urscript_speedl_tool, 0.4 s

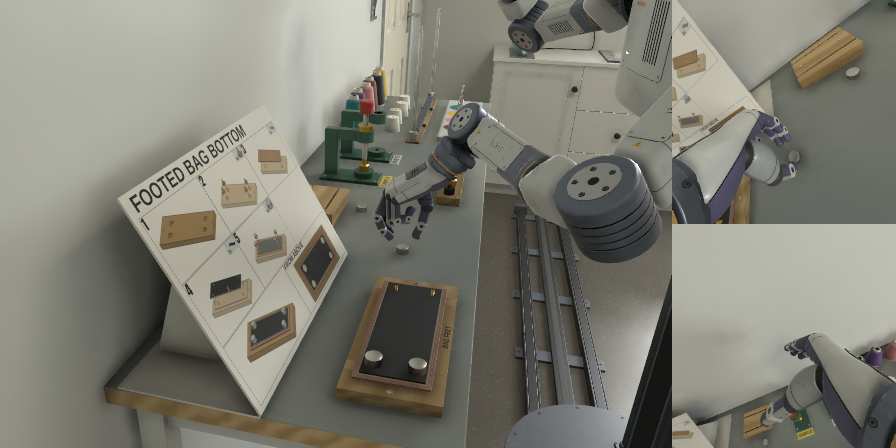R 118 56 1394, -53 57 -62, -71 11 70, 96, tips 15 -12 123, 21 106 124, 4 106 125, -13 107 122, -28 104 102. L 128 472 962, -1 100 0, 100 1 -8, 32, tips 15 -24 125, 24 -70 125, 6 -71 126, -10 -40 66, -22 -39 60. Base. Camera 515, 1 43 90, 100 -2 0

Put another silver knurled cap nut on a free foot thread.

speedl(in_tool([0.000, 0.000, 0.000, 0.00, 0.00, 0.00]), a=5) # right
rq_move(0) # right
set_thumb([0.000, 0.000, 0.000]) # right
set_index([0.000, 0.000, 0.000]) # right
set_middle([0.000, 0.000, 0.000]) # right
set_ring([0.000, 0.000, 0.000]) # right
set_little([0.000, 0.000, 0.000]) # right
speedl(in_tool([0.001, 0.001, 0.003, 0.00, 0.00, -0.01]), a=5) # left
rq_move(172) # left
set_thumb([0.000, 0.000, 0.000]) # left
set_index([0.000, 0.000, 0.000]) # left
set_middle([0.000, 0.000, 0.000]) # left
set_ring([0.000, 0.000, 0.000]) # left
set_little([0.000, 0.000, 0.000]) # left
set_base([0.000, 0.000, 0.000])
